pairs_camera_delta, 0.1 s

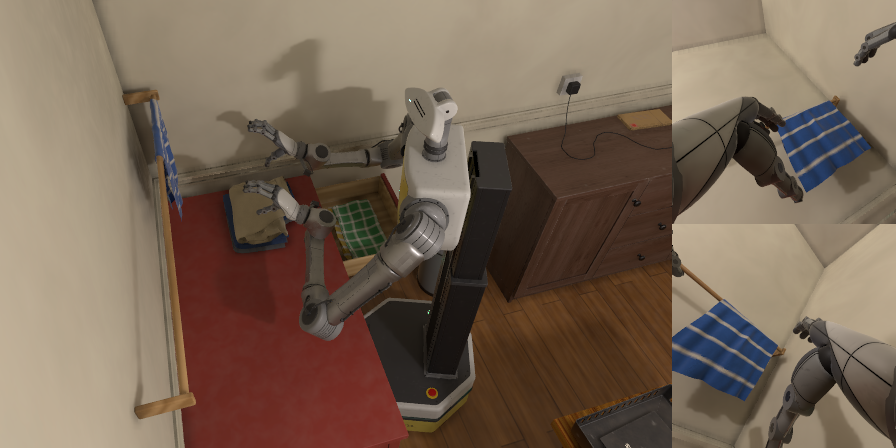R -287 -263 1889, -97 22 12, -24 -64 -73, 104, tips 6 -39 115, 25 142 112, 7 143 112, -11 143 108. L -262 -84 1734, -95 3 31, 24 69 68, 99, tips 9 6 134, 25 -109 136, 7 -109 135, -12 -109 131. Base. Camera 2328, 0 -68 -74

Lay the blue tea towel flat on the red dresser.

R: position x=+1 y=+0 z=+0 rotation rx=+0.0 ry=-0.1 rz=+0.1 grip=-1 thumb thumb_x=+0 thumb_y=-1 thumb_z=+0 index index_x=+0 index_y=+0 index_z=+0 middle middle_x=+0 middle_y=+0 middle_z=+0 ring ring_x=+0 ring_y=+0 ring_z=+0 | L: position x=+1 y=-1 z=+0 rotation rx=+0.0 ry=-0.1 rz=+0.1 grip=-1 thumb thumb_x=+0 thumb_y=+0 thumb_z=+0 index index_x=+0 index_y=+0 index_z=+0 middle middle_x=+0 middle_y=+0 middle_z=+0 ring ring_x=+0 ring_y=+0 ring_z=+0 | base forward=+39 left=+14 turn_left=+1.3
